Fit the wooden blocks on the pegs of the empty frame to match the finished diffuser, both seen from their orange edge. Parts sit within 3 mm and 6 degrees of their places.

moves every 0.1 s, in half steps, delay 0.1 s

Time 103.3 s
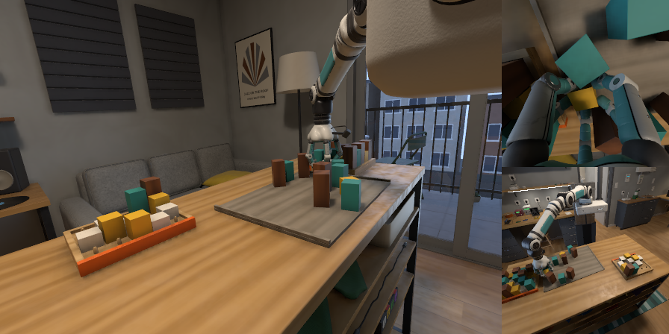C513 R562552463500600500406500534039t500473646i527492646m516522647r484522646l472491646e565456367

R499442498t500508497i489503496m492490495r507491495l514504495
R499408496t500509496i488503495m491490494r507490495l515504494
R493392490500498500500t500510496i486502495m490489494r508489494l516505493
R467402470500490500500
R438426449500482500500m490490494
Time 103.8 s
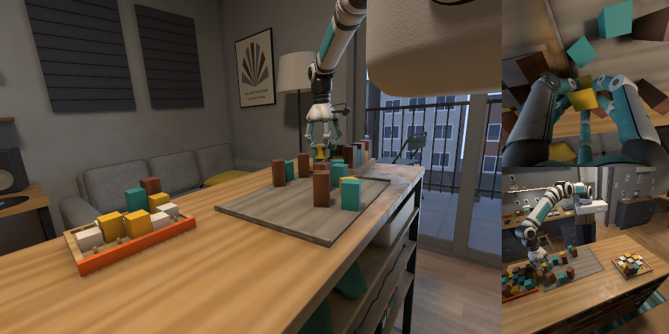C513 R559530460500600501405500531037t500473646i525493646m516520646r484522646l472491646e563434364

R415458432500476500500
R404486422498472499500
R401500417498470499500
R400500419500470500500
R400500419500470500500i487500494m489491494r507488494
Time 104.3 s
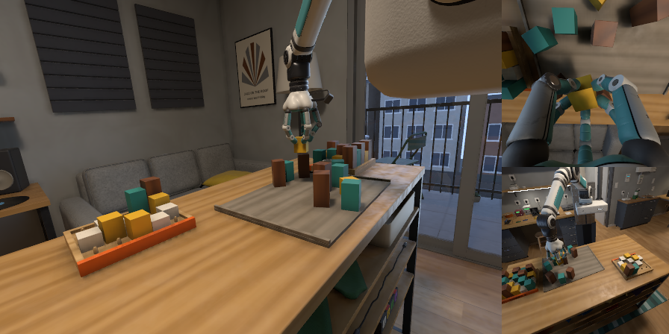C513 R534524440500600501400500505037t500473646i525493646m516520646r484522646l472491646e551412353

R401500417499470502500
R400500419499470502500
R400500419500472500500
R400500419498472499500
R402500420498470499500
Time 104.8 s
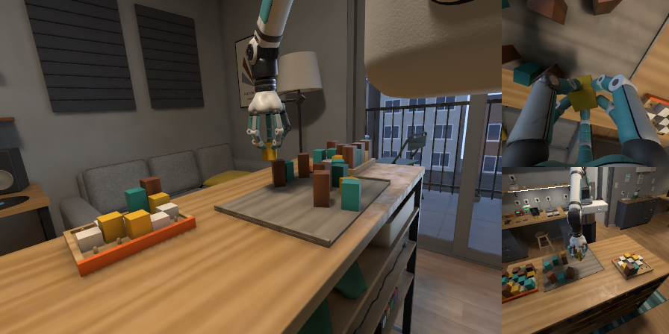C513 R506524418501600501403501477037t500473646i525493646m516521646r484522646l472491646e539403342

R402500420499470502500i487499495m489492495
R402502420499470502500
R402500420499470502500
R402500420500472500500
R402502420500472500500
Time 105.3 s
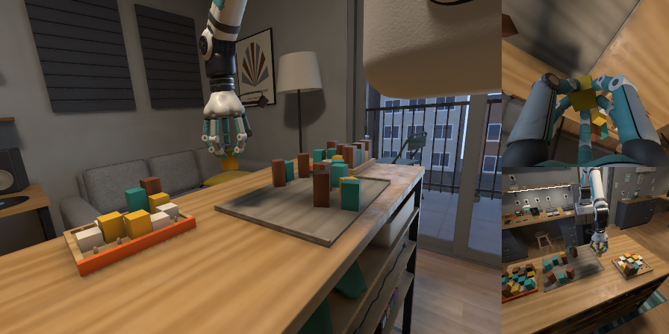C513 R478524396500600501413501451037t500473646i525493646m516521646r484521646l472491646e526399332

R402502422499470502500
R404502422499470502500t500511495i487498495m489493494
R404504421499470502500
R402506420499470502500
R402506422499470502500
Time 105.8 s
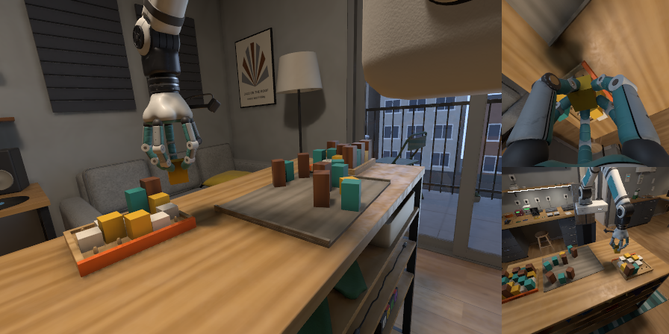C513 R450525375500600501430501428037t500473646i525493646m516521646r484521646l472491646e513402322

R404510422500472500500
R406514421500472500500
R415518428499474502500i488497495m489494495l517505492
R426520439499476502500
R446526455499482502500
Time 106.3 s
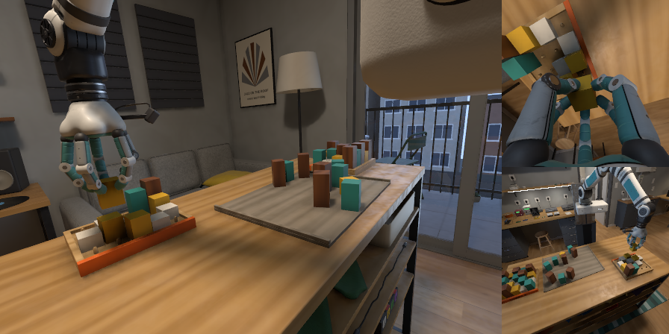C513 R425529355500600501451501413037t500473646i525493646m515521646r484521646l472491646e500411314

R467530472499490502500
R487520486499496502500
R499506498
hold
Ri488496496
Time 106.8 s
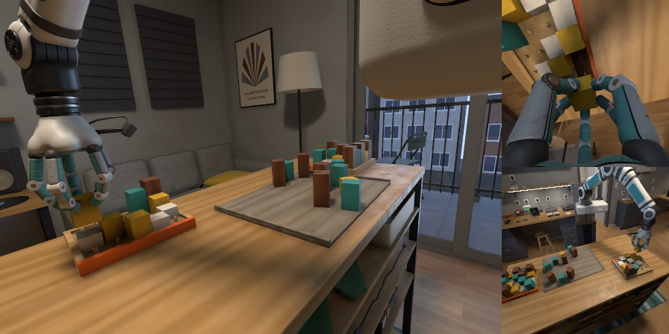C513 R420533351499600501455500411037t500473646i525493646m515521646r484521646l472491646e497415313

R502500499
hold
R504500499
R506500502
R506500502m489495496
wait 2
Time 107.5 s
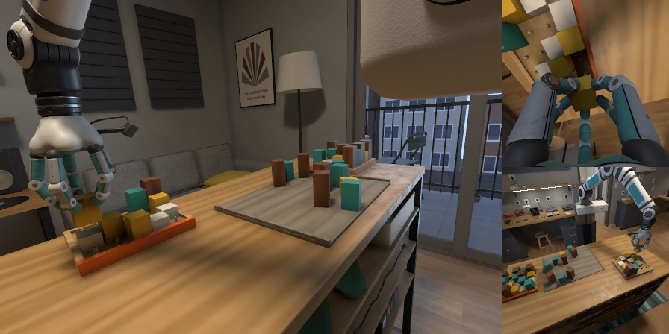C513 R421533351499600501455500411037t500473646i525492646m516521646r484521646l472491646e497414313

R504510499
R506518500
R506518500499498502500
R504512499
R502514499
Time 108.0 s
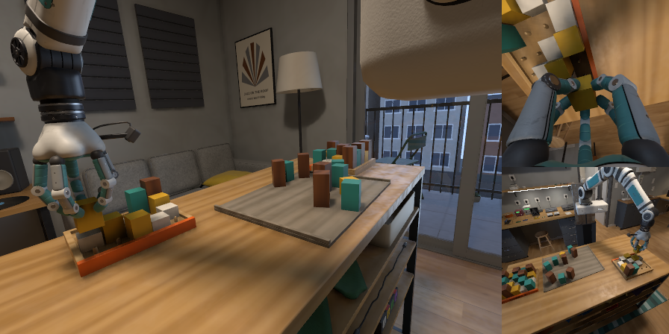C513 R421536351498600501456500410037t500473646i525492646m516521646r484521646l472491646e497416313

R502520499
R502526501
R502530501
R502530499
R504530499
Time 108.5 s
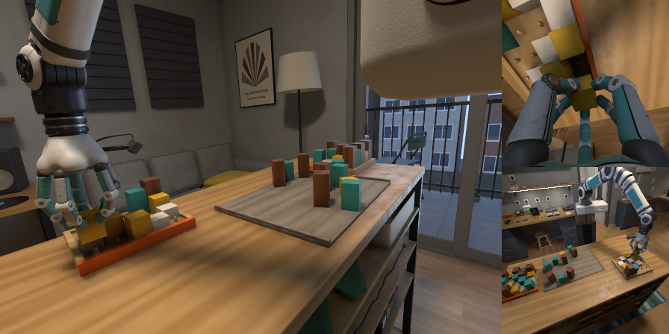C513 R421543351498600501456500410037t500473646i525492646m516521646r484521646l472491646e495420314

R502526501
R502522501
R502520499
R502516499
hold
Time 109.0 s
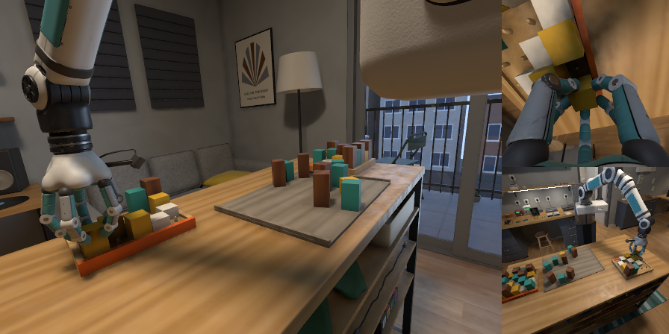C513 R421549351498600501456500410037t500473646i525492646m516521646r484521646l472491646e493424315

Rt499511495i489496496m489496496r508488493l518505491
R504504501
hold
Rt499509496i492499497m493496497r506491495l514504494
R504502499t500503499i497499499m497499499r502497499l505501498
Rt500499500i500499500m500501500r499500500l499500500
R502500499i501499500
Rt500499500m500501500r500500499
R502498501t500499500i501499500m501501500r500501500l500499500
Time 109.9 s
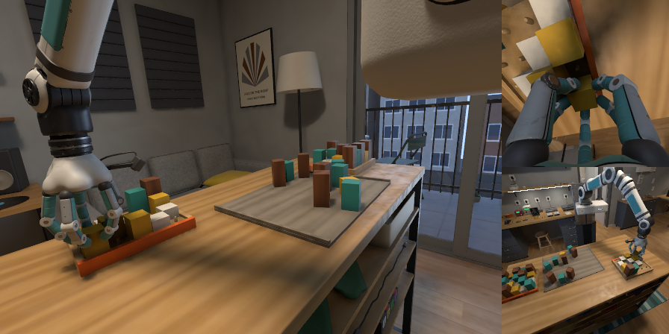C513 R421550351498600501456500410041t500472646i527493646m517522647r482523646l470490647e493424315

R504492501t500497500i503498500m502503500r499502500l498499500
R506470500t500492500i508496500m505508500r496506500l494498500
R512448501500502500500t500491500i510496500m506509500r494508500l491497500
R539434515500504500500i508497500l493498500
R575434530500506500500r497504500l497499500
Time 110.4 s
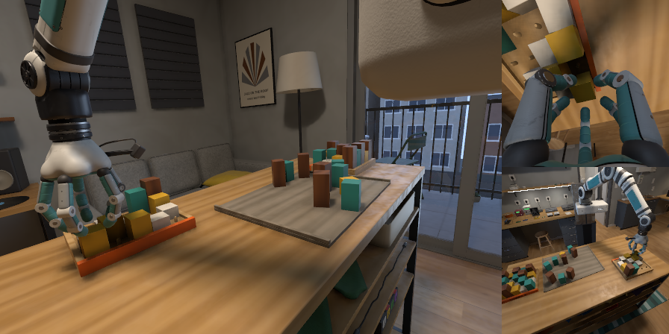C513 R424540352498600501455500411059t500463646i536489646m522530647r478530646l463488647e497416315

R599450541500506500500m501501500
R612470545500506500500t500499500
R618486546499508502500
R618492546501508502500
R620496547502508501500
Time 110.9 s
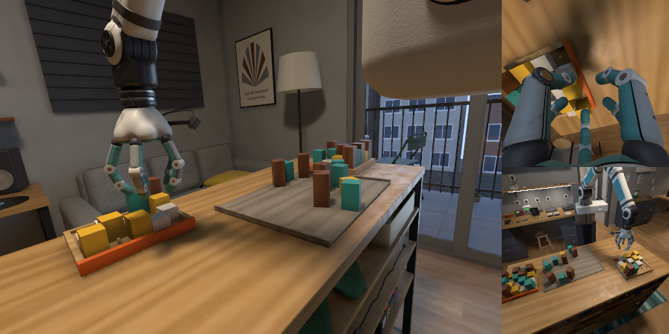C513 R454532365496600501449499414062t500461646i537488646m523532647r477531646l463488647e514399319

R620500547502508501500
R618502546502508501500
R618502546502508501500
R620500547502510501500
R620500547502510501500
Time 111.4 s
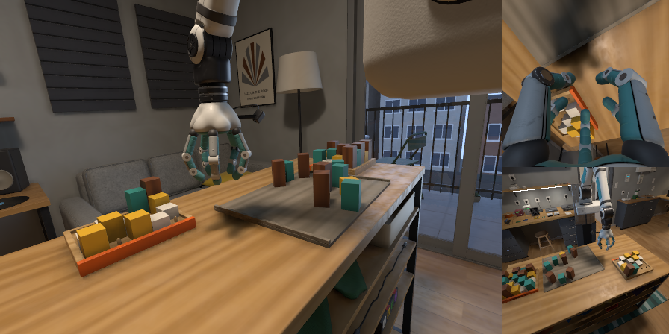C513 R486531378495600503442500419062t500461646i537488646m523532647r477531646l463488647e530391325

R618502546502508501500
R617502548504508501500
R617502548504508501500
R618500546502508499500
R618500546502508499500
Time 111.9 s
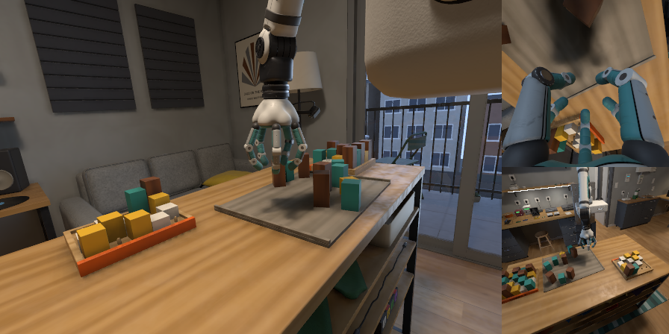C513 R518531391494600505436500423062t500461646i537488646m523532647r477531646l463488647e545389331

R618502546504508499500
R618506546504508499500
R618508546502508499500
R616514546503508497500
R613524543503508497500
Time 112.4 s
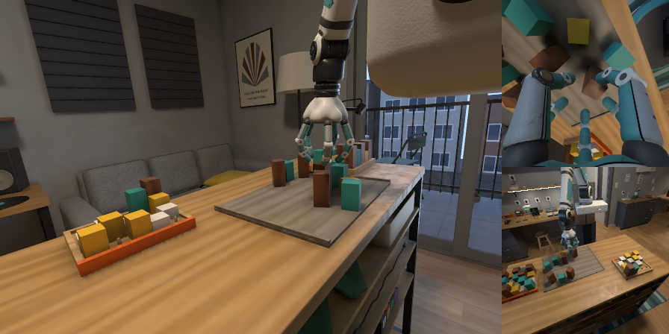C513 R550533404495600508430502429062t500461646i537488646m523532647r477531646l463488647e560391337

R593540537501508498500
R571552527501506498500
R540554514
R513548504
R501528498
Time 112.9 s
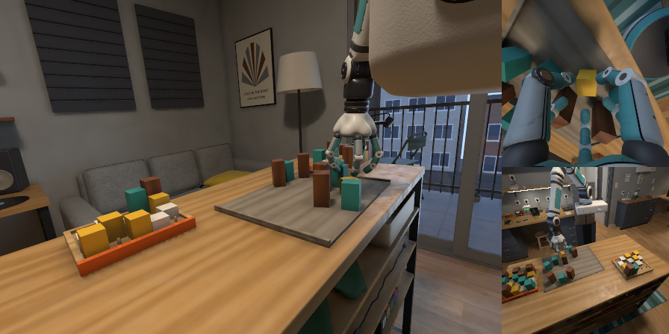C513 R567545411496600509427503431062t500461646i537488646m523532647r477531646l463488647e568401347

R499510498
hold
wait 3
R499500498
hold
hold
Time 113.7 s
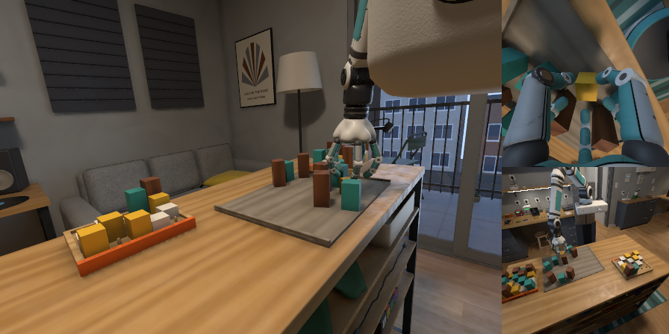C513 R566546411497600509427504431062t500461646i537488646m523532647r477531646l463488647e568401347

hold
R501518498t500503500i497501500m498497500r502498500l503501500
R501534498502500501500t500507500i494502500m496494500r504496500l507503500
R501532498t500510500i491503500m494492500r506493500l510503500
R500520500t500511500i489503500m493491500r506491500l511504500
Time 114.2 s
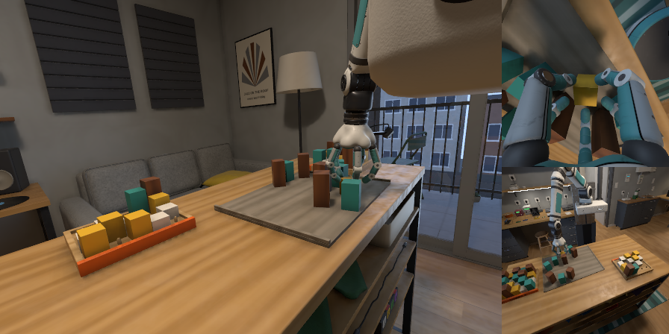C513 R566551411496599510427504432052t500467646i533490646m520527647r480528646l468489647e568405350

R501510498t500505500i494502500m496496500r506492500l505502500
Rt500505500i496501500m497496500r502497500l505502500
Rt500502499i498501499m498497498r502498499l503501498
Rt500507497i492503496m494492496r505493496l509503496
R501498498t500510495i486505494m491488493r509488493l514505493
R499472498t500511495i486505493m490487493r510487493l515505493
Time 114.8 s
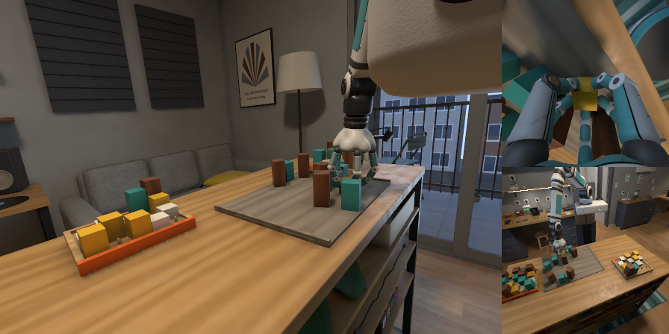C513 R566553411496599510427504431040t500473646i526491646m516522647r483524646l474491646e568405350

R497440497i488506494
R489410495t500509496
R475394493500498500500r509487493
R451394490500494500500i490507495
R427408485498492499500
